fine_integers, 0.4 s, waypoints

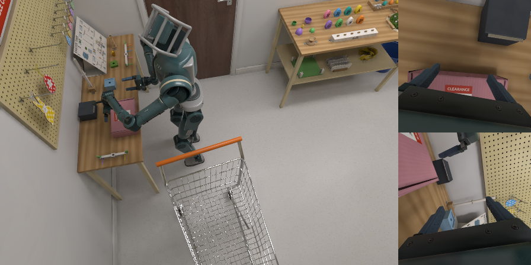R 402 -156 952, 100 1 1, -1 0 100, 95. L 552 38 909, 35 -3 -93, -11 -99 -1, 110. Base. Camera 39 1155 2412, -5 -49 -87, -98 18 -4
40223,-15552,95151,11997,12112,12134,9538,55230,3812,90858,30736,-1742,5667,11000,0,0,0

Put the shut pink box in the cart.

40187,-15535,95111,12021,12108,12106,9988,54330,3896,86242,30969,-106,5679,11000,6,1,0
